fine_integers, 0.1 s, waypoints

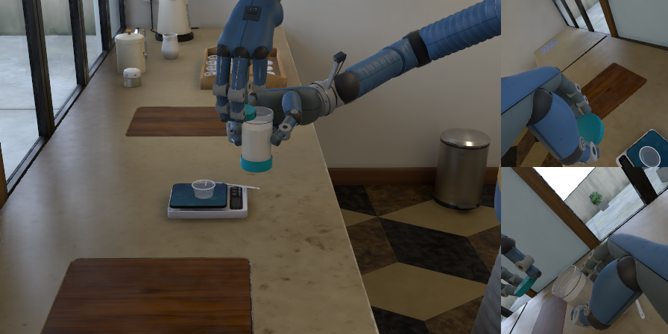R 755 -88 163, 34 90 -27, 94 -35 0, 63, tips 26 28 198, 42 116 200, 11 117 199, -19 69 90. L 802 44 277, 3 0 -100, -21 -98 -1, 68, tips 26 -20 198, 42 -113 200, 11 -114 199, -19 -69 90. Camera 804 1406 717, -2 -92 -39, -100 2 0
75494,-8799,16310,-17021,-11771,-12871,6314,2626,2785,19787,4200,11634,19970,1077,11744,19937,-1921,6880,8967,80202,4429,27683,-31179,3254,-428,6781,2591,-1990,19797,4197,-11279,19957,1118,-11443,19942,-1859,-6873,8955

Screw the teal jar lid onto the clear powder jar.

68578,-5664,16310,-16687,-11917,-12853,4875,3124,6185,19087,3968,9931,19555,1006,10122,19412,-1925,6884,8958,72113,-413,28683,-31311,-1416,29,5345,2874,-5577,19270,3974,-9534,19565,1067,-9686,19422,-1856,-6877,8946
